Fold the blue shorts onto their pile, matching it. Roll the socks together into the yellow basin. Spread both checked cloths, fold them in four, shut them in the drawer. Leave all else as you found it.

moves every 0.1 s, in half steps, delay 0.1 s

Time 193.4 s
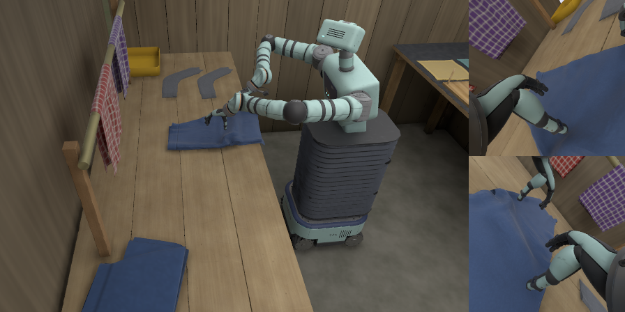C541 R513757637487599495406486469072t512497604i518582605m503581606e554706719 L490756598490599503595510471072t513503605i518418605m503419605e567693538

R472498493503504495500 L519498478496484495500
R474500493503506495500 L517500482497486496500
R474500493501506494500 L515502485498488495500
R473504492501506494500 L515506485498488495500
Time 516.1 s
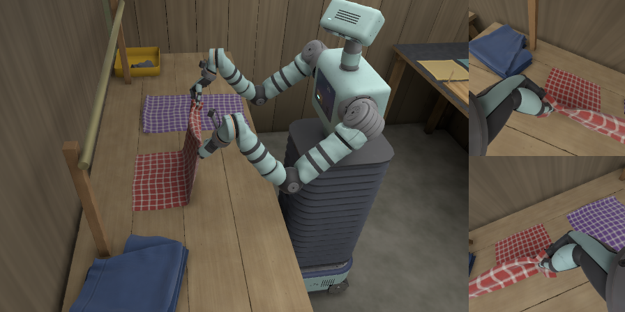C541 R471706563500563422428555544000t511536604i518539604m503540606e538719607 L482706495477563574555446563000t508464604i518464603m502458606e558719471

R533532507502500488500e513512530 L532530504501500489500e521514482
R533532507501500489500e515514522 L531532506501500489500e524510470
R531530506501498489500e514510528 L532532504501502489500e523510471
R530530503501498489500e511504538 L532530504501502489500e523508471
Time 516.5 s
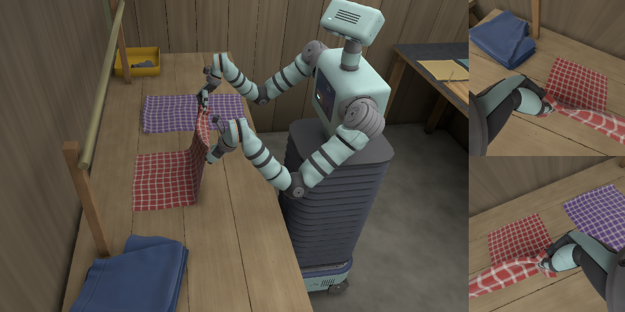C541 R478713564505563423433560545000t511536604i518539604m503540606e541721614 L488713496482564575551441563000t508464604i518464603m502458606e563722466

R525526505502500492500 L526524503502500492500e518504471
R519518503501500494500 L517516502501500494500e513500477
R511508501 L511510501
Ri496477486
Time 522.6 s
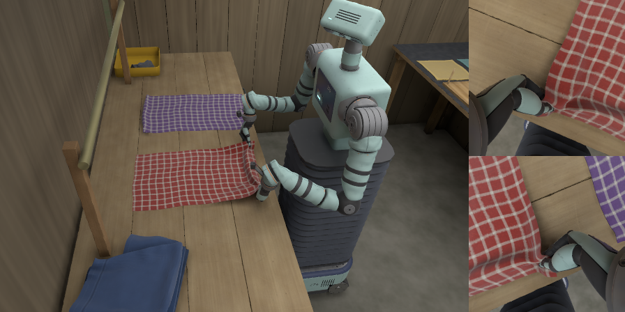C541 R527764574528562427459577549000t510536604i518538604m503540606e588740629 L538764504506561579525423558000t508463604i518464603m502458606e611741469

R518502505 L518500501
R516500504 L518502501
R514500503 L513502501e514502508
R510502503 L511500501
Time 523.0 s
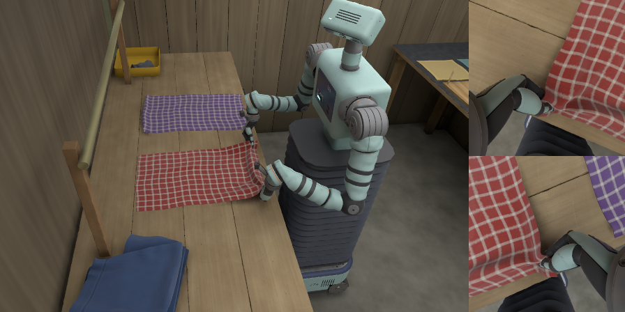C541 R530764575528562427459577549000t510536604i518538604m503540606e591740630 L541765504506561579525423558000t508463604i518464603m502458606e615742469

hold
R502500501
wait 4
Rt507536478 Lt509464478i496520487
Rt506525486i498488492m501493494 L501500498t507475487i498511494m501507495
Rt503503497i500507501m500508498 Lt505499498i500492501m501493499
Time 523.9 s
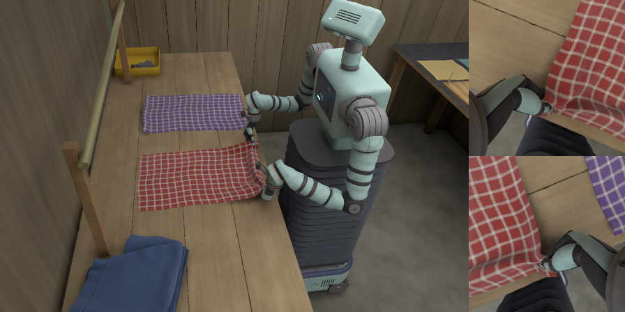C541 R531764575528562427459577549000t510536604i518538604m503540606e591740630 L542764504506561579525423558000t508463604i518463603m502458606e615742470

Rt502484501i501519502m500517500 Lt504516500i501480502m501482500
Rt502480501i500520501m500516500 Lt505519501i501476502m502486499
Rt503481501i499518500m501514500 Lt505520501i499478500m502488499
Rt501492500i499507500m500506500 Lt502508500i499492500m501495499
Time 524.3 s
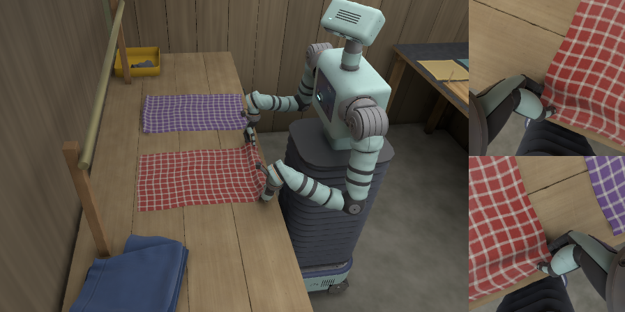C541 R531764575528562427459577549021t512523604i518556605m503556605e591740630 L542764504506561579525423558021t512477604i518444605m503443605e615742470

Rt500499500m500502500 Lt500502500i499499500m500498500
Ri500499500m500499500 Lt499499500
Ri500499500 Li500502500
R499500502 Lt500499500
L501500498
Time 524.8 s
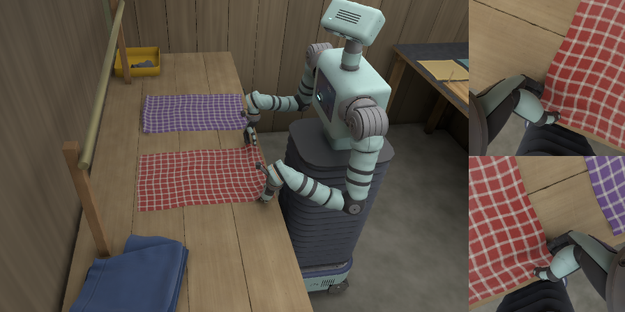C541 R531764575528562427459577549029t513519604i518560605m503560605e591740630 L542764504506561579525423558029t513482604i517440605m504440605e615742470

hold
R502498501
L500500500
hold
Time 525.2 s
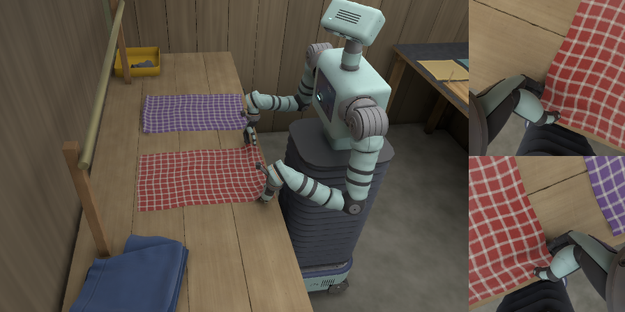C541 R531764575529562427459577549028t513519604i518560606m503560605e591740630 L542764504506561579525423558028t513481604i517441605m504440605e615742469

R499500502 L501500498
L499500497
hold
hold
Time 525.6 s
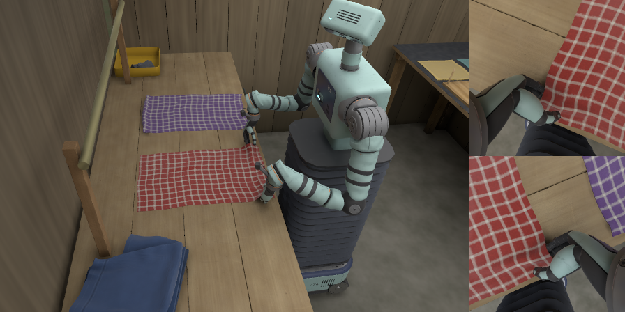C541 R531764575528562427459577549028t513519604i518560606m503560605e591740631 L541764504506561579525423558028t513481604i517441605m504440605e615741469

hold
R500500509e503502499 L502500492
R498500520e504500505 L503498481
R496500528e504496514 L507498472
R496498537e505492521 L506498464
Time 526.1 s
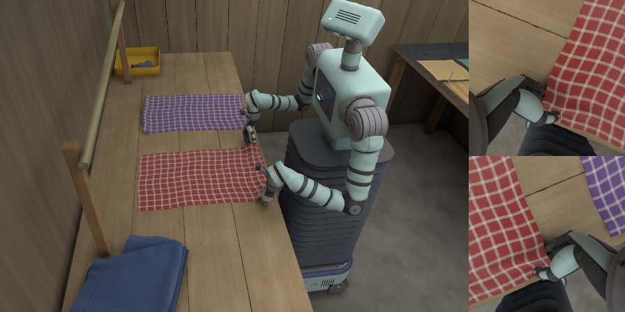C541 R530764578528562427459577549028t513519604i518560606m503560605e592739632 L542764501506561579525423558028t513481604i517441605m504440605e616741467

R494496540e505492521 L506496460499500502500
R493492537499500502500 L506492460500500504500
R491486536500500504500 L502486463
R489478533500498504500 L499480465500500504500
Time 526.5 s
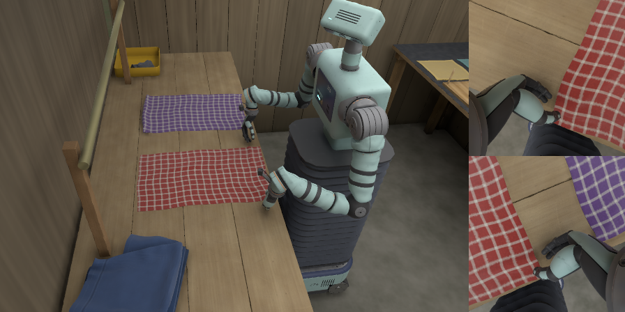C541 R529762587528562426458577548028t513519604i518560606m503560605e593737637 L543763492505562579526423558028t513481604i517441605m504440605e618739462

R487474523500500504500 L494476474
R487476511500500504500 L492474486498500504500
R485476506500500504500 L489474491499500506500e487496491
R486474501499500506500 L487474495499500506500e485498494
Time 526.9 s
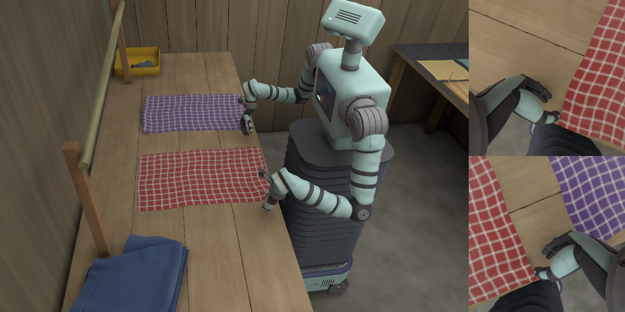C541 R526757591526563426455575548028t513519604i518560606m503560605e589735641 L541757487503562578529425559028t513481604i517441605m504440605e616738458

R484472500 L486472497500500504500e482494488
R484472500498500504500 L484472496500500504500
R482470499499500506500 L481472494499500506500
R480470498499500506500e475494504 L480470496499500506500
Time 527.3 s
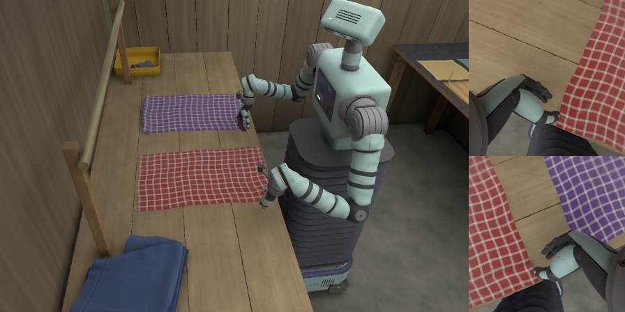C541 R522751591524563426452574548028t513519604i518560606m503560605e585733643 L537751486500563578532426559028t513481604i517441605m504440605e612736455

R477468496500500504500e469494503 L477468496500500504500
R474468497500500504500 L476468494500500504500
R474466497499500506500 L473466494499500506500
R472464496497500505500 L472464496499500506500e465486485
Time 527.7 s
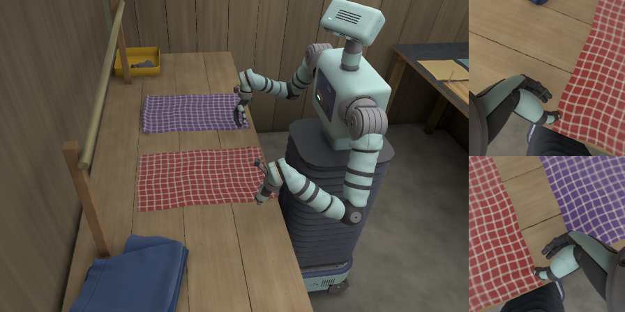C541 R516744590521564426450572547028t513519604i518560606m503560605e577731645 L532744485498563577535428560028t513481604i517441605m504440605e605733450

R471464495497500505500 L471464495500500504500e464486487
R471464495500500504500 L472464493500500504500e463484484
R475470495500500504500 L475470495500500504500
R483478498 L483478498
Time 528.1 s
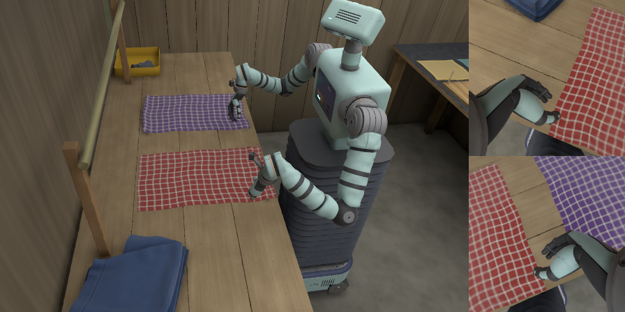C541 R510736589519564425447571547028t513519604i518560606m503560605e569727646 L525736484496564577537429560028t513481604i517441605m504440605e597730447

R491488500499500502500 L492488498
hold
L502500501
hold
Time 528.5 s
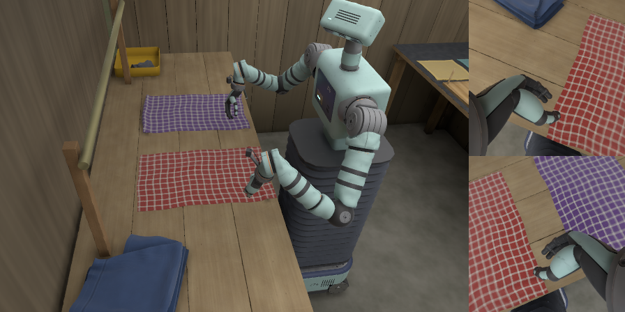C541 R508734589518564425446570546028t513519604i518560606m503560605e567726646 L524734484495564577538430560028t513481604i517441605m504440605e596729446

L502500501
hold
R501498498501498503500t500494500i500505500m500506500 L499500502498502504500t500506500i500493500m500494500
R496498495503492506500t500489500i500511500m500511500 L494500503494508506500t500512500i500488500m500488500
R489500491509486509500t500487500i500513500m500513500 L485500506490514506500t500513500i500487500m500488500
R481502489511482513500e482508474 L477500508486518508500
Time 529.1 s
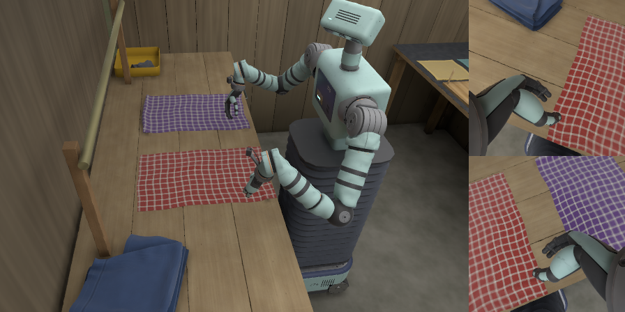C541 R507734588519566427442568546043t513512605i518567606m503567605e566726645 L522734484497566575542433561044t513489604i517432605m503432605e594729447

R478502486512478516500e483512468 L475500509484522512500
R478500486513478518500e484508471 L474502511483522514500i500499500
R480502487513478518500e486508472 L474502511482522513500
R481504485514478517500e488510468 L475504512482524513500
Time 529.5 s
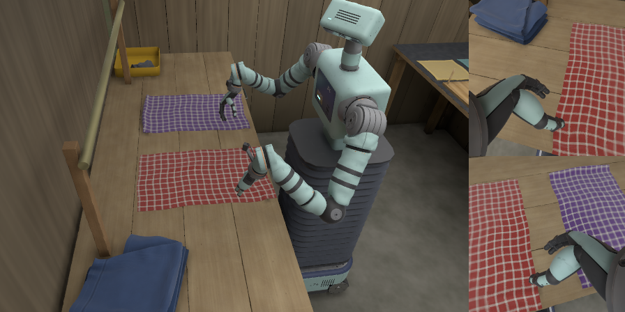C541 R502734586522575437428556541056t513505605i518574606m503574605e562728638 L516735486502574567557444560056t513495604i517426605m503427605e588730452

R479504484514478517500 L475504512483524514500
R479504484514478517500 L475506512483522514500
R479506484513478518500 L475508512482522513500
R479508484513478518500 L474508511482522513500
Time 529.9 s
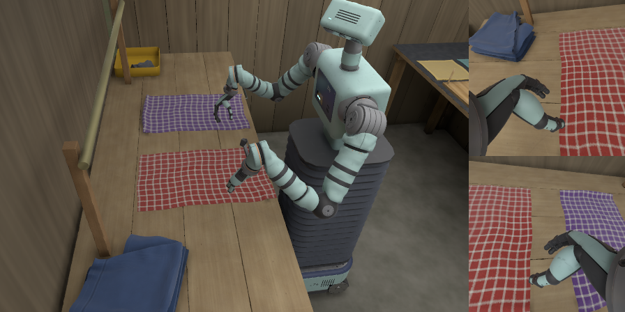C541 R497736583522583449415542532056t513505605i518574606m503574605e560730632 L511736488506583555572458555056t513495604i517426605m503427605e584731457

R479510484514476517500 L475508512483522514500
R479510484512476516500 L475510512484522512500
R479510484511478517500 L475510512484522512500
R479510484513478518500 L475512512483522514500
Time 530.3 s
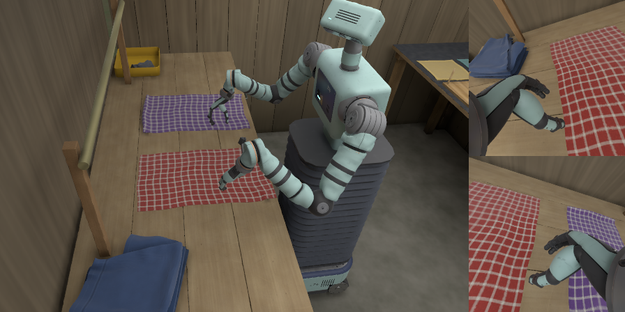C541 R492738580519590461406528519056t513505605i518574606m503574605e558730630 L505739490507590543584472546056t513495604i517426605m503427605e581730458

R478512481513478518500 L476512510483522514500
R478514481513478518500 L476514510483522514500
R480516482512478516500 L475514512483524514500
R479516484512478516500 L475516512482524513500
